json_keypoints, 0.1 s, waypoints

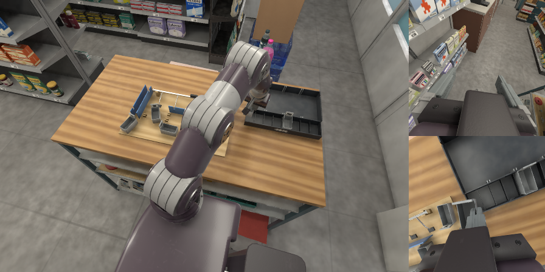R -114 -715 991, -7 -32 -94, -98 21 0, 2. L 336 410 1183, 85 18 -50, 21 -98 0, 94. Base. Head -75 58. Camera -44 -68 1711, 14 -51 -85, -97 -26 0
{"right": {"points": [-106.3, -676.0, 1104.2, -103.7, -717.2, 991.0, -125.1, -712.6, 990.9]}, "left": {"points": [234.0, 388.2, 1243.0, 347.7, 354.5, 1183.2, 323.8, 466.0, 1183.6]}, "base": [0.0, 0.0, 0.000], "head": [-1.311, 1.015]}

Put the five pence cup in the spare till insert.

{"right": {"points": [-185.5, -693.9, 1101.6, -177.6, -734.6, 988.6, -197.5, -733.3, 988.5]}, "left": {"points": [234.3, 388.1, 1243.1, 348.0, 354.5, 1183.2, 324.0, 466.0, 1183.5]}, "base": [0.8, 0.4, 0.000], "head": [-1.302, 1.014]}
